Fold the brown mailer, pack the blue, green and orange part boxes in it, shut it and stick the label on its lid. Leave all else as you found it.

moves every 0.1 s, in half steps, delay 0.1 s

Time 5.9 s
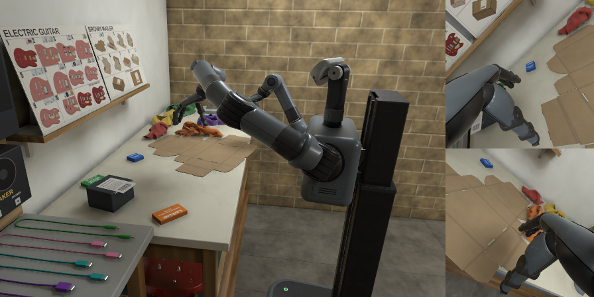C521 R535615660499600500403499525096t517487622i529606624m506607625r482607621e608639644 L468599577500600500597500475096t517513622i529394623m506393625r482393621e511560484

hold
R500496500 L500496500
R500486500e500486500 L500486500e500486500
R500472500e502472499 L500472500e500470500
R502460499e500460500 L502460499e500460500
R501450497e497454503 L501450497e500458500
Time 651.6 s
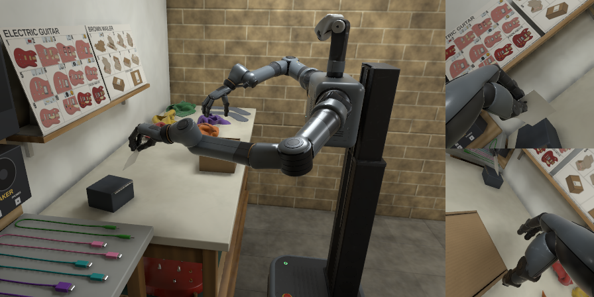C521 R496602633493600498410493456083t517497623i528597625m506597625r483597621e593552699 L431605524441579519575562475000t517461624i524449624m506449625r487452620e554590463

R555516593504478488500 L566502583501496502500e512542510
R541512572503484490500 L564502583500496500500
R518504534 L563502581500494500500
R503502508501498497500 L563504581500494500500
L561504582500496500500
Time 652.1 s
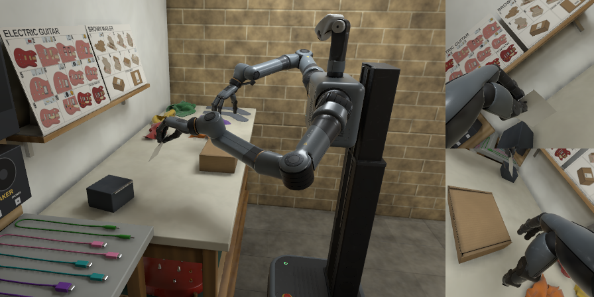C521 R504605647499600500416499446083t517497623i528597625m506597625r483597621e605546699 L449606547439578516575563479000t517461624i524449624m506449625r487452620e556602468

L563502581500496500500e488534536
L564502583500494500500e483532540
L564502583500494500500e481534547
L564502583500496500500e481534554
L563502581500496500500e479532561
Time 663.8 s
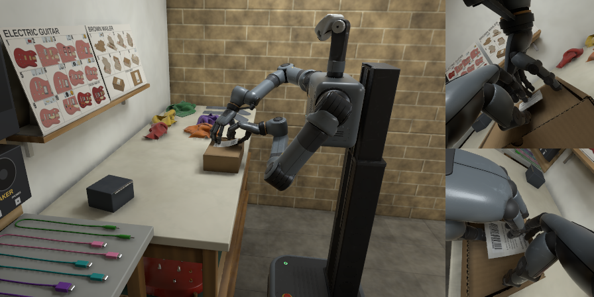C521 R504630622499600503426502433083t517497623i528597625m506596625r483597621e584564698 L514628611436576509576565489027t517479623i525435625m506435625r486436621e553628517

Lt500492501
hold
hold
hold
L502500499
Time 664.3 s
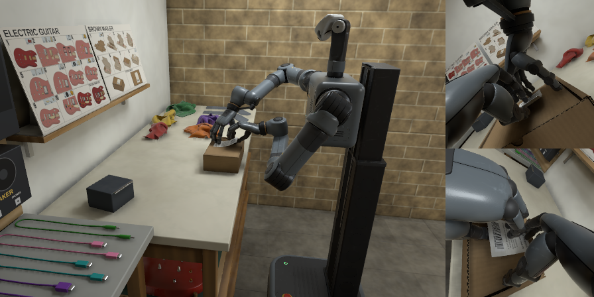C521 R504630622499600503426502433083t517497623i528597625m506596625r483597621e584564698 L514628611436576509576564489019t517471624i525435625m506435625r486436621e553628517

L515494495t500506500i501494500m500494500r499494500
Rm500505500 L530486489499502498500t500512500i501489500m500489500r499490500
L537476478500504494500t500516500i501484500m500485500r499489500
L533470469499508490500t500518500i502483500m500484500r499486500
L524468461497512486500t500517500i502484500m500483500r499485500
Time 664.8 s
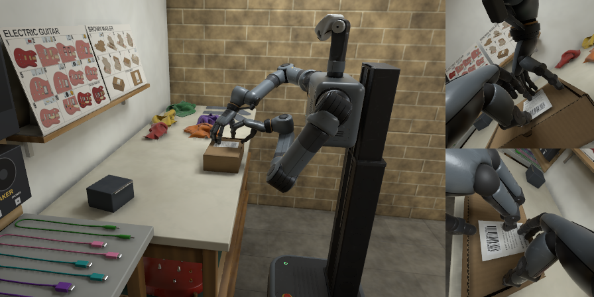C521 R504630622500600503426502433083t517497623i528597625m506597624r483597621e584564698 L522623607440579511578561486050t517486624i527420625m506420625r485423621e555629514

R501506502 L514468457496514482500i501489500r499485500e498492458
R501496502502488495500 L495476451494514483500e496488448
R506486500501474497500m500504501 L477486447495512485500e499486439
R528486496499468498500m500500501 L470490445495510487500e502482435
R549494495499470498500m500497500 L472488444493510487500
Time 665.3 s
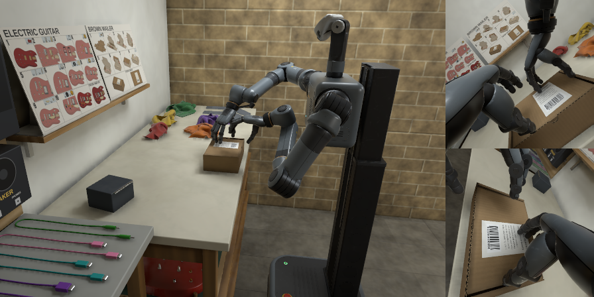C521 R507628622501600503437503422085t517497623i528597625m506601625r483597621e585561699 L520618593454588514584548474073t517498624i528409625m506409625r483408621e555626499

R537510497500478500500m500496500 L474490446493510487500
R513522500500486500500 L475490447494510489500e540504458
R498518501 L472490453496510489500e609566520
L470490453496508489500e659598594
R500498506501500497500m500501500 L470492447494508489500e655580642
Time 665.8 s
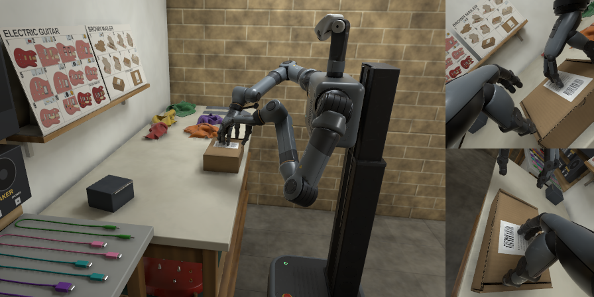C521 R511630621499600503447502415083t517497623i528597625m506596624r483597621e587561699 L513615579467593514586536463073t517498624i528409625m506409625r483408621e577635499

R502486506501498497500m500502500 L469494443492508490500e609542650
R523482498502496499500 L466494442492508490500e550512622
R556490491502496499500 L469494443493508487500e497498573
R552506492m500499500 L473492444493510487500e457494516
R524522496 L474490446493510487500e436494470
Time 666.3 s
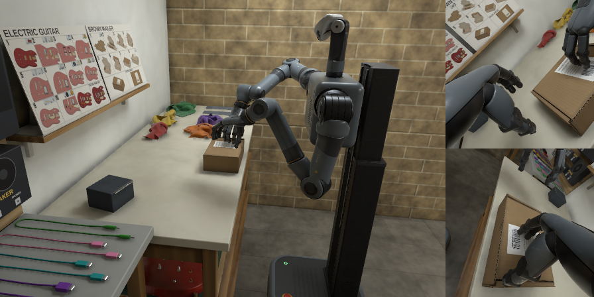C521 R520628621500600504449503414083t517497623i528597625m506597624r483597621e593557700 L505613563479597511585524452073t517498624i528409625m506409625r483408621e587640524

R504522499 L470490445493508487500e429488445
R497512499499498498500 L466492446493508487500e435484436
Rm500501501 L478492463495506491500e457486456
Rm500502501 L492496484e483494483
R501506504m500503501 L499498498500500500500e499500496
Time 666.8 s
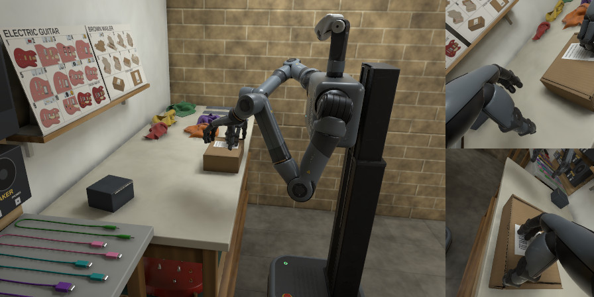C521 R520631620499600503450503413082t517497623i528597625m506594624r483597621e593558700 L499611552488599507583514446073t517498624i528409625m506409625r483408621e573637512

Rm500504501
hold
R498484501
R499452503m500503500
R497444510500506500500m500500499
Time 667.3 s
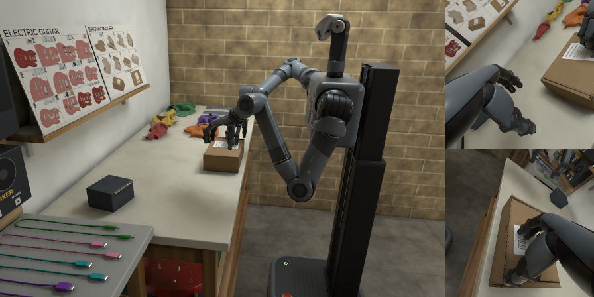C521 R520626621500600504450503413084t517497623i528597625m506598625r483597621e594556700 L499612552488599508583514446073t517498624i528409625m506409625r483408621e573637512

R497460522498512501500e531492504
R498474530497516503500m500499500e543514508
R498478537497518503500e547512507
R496480548497522503500e551488501
R493480558495528504500e557454492
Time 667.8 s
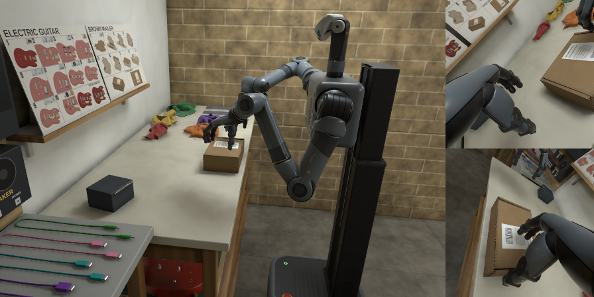C521 R519618630498600501437499422083t517497623i528597625m506597625r483597621e605554701 L499611552488599508583514446073t517498624i528409625m506409625r483408621e573637512

R493480564494532506500
R495480568494534506500e546386458
R496480572494534506500e536390447
R494480572494534506500
R492478573494536506500
